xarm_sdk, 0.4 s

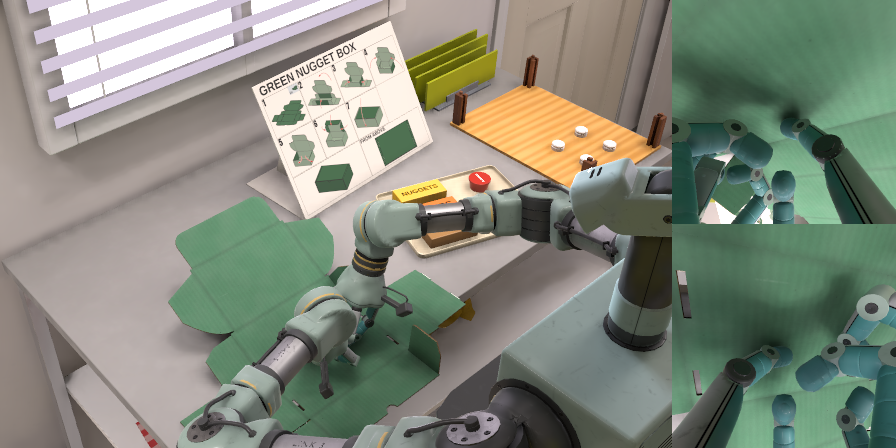R 534 -31 16, -1 33 -94, 35 89 31, 10, tips 0 0 146, 17 10 109, -16 9 108. L 546 27 21, 44 -29 -85, 14 96 -26, 13, tips 0 5 150, 16 -10 109, -16 -10 108. Base. Camera -269 710 1164, 58 -52 -63, -66 -75 0
right.set_servo_cartesian([534.1, -31.0, 16.1, 162.0, -7.0, 161.0])
right.set_gripper_position(58)
right.move_thumb(0.0, 0.3, 146.0)
right.move_index(16.9, 9.5, 108.6)
right.move_middle(-16.3, 9.4, 108.3)
left.set_servo_cartesian([546.5, 27.4, 21.3, -163.2, 27.1, 179.7])
left.set_gripper_position(75)
left.move_thumb(0.0, 4.9, 149.7)
left.move_index(16.2, -9.7, 108.5)
left.move_middle(-16.3, -9.8, 108.3)
base.move(0.0, 0.0, 0.0)

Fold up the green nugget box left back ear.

right.set_servo_cartesian([534.5, -31.0, 8.3, 162.0, -6.8, 160.8])
right.set_gripper_position(57)
right.move_thumb(0.0, 0.2, 147.2)
right.move_index(16.8, 9.5, 108.7)
right.move_middle(-17.0, 9.2, 109.1)
left.set_servo_cartesian([554.6, 106.5, 62.3, -160.4, 28.4, 179.9])
left.set_gripper_position(105)
left.move_thumb(0.0, 6.8, 150.9)
left.move_index(16.8, -9.2, 109.1)
left.move_middle(-16.3, -9.9, 108.2)
